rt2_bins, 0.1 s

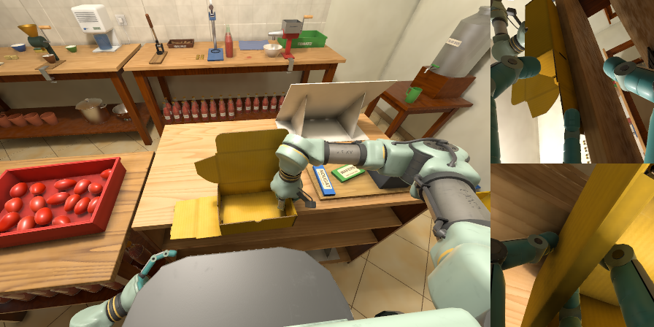R 414 -162 867, 0 -1 -100, 1 100 -1, 6, tips 0 -22 143, 6 -3 145, -2 -2 144. L 265 177 803, 47 -88 6, 3 -5 -100, 67, tips 0 41 147, 36 -21 147, -36 -21 147. Base. Camera 98 -7 1415, 68 -7 -73, -9 -100 0

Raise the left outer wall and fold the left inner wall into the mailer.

0 128 128 128 128 128 128 197 128 128 128 128 128 128 128 128 128 134 126 128 128 128 133 134 128 128 128 128 128 128 128 128 128 128 128 128
